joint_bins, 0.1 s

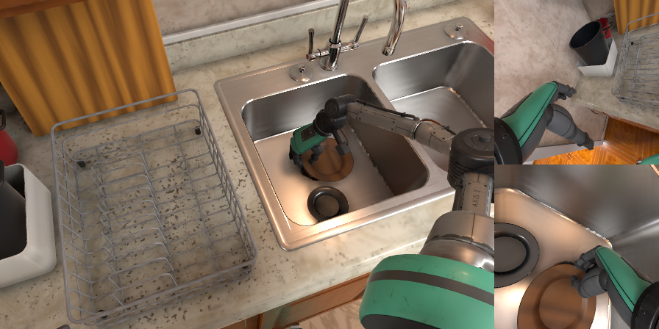R joints -40 74 24 76 107 -54 -64, 308 -594 18, -22 -13 -97, 84 49 -26, 4, tips 16 42 121, 22 62 124, 4 60 123, -13 61 121, -27 62 109. L joints 121 42 -77 113 83 -98 70, 443 103 452, 0 0 -100, -100 0 0, 96, tips 15 12 123, 21 -106 124, 4 -106 125, -13 -107 122, -28 -104 102. Torso joints 240. Camera 220 -18 914, 23 -47 -85, -90 -43 -1

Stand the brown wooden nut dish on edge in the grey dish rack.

125 126 135 130 125 125 129 0 128 128 128 128 128 128 128 128 128 128 128 128 128 128 128 128 128 128 128 128 128 128 255 128 128 128 128 128 128 128 128 128 128 128 128 128 128 128 128
